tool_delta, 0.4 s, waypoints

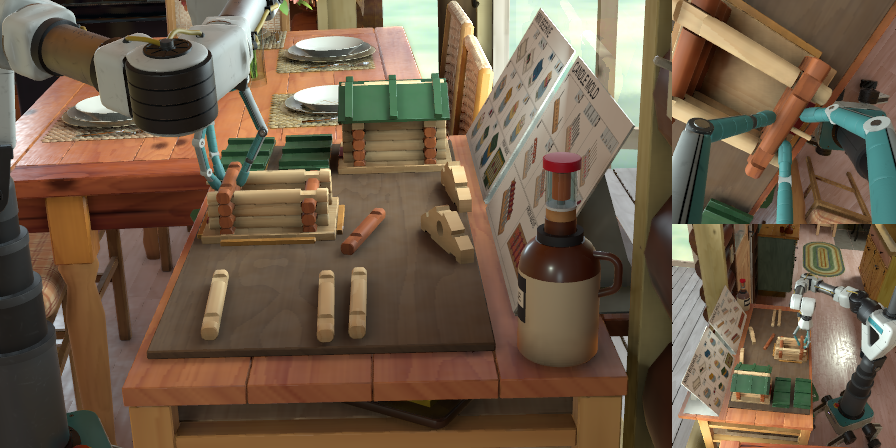R -190 531 1644, 0 100 1, -100 0 3, 32, tips 0 -16 201, 21 14 199, -22 14 200. Base. Camera 620, -2 35 94, 100 4 0

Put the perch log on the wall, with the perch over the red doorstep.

R500499483500500500509t500492500i507503500m494503500
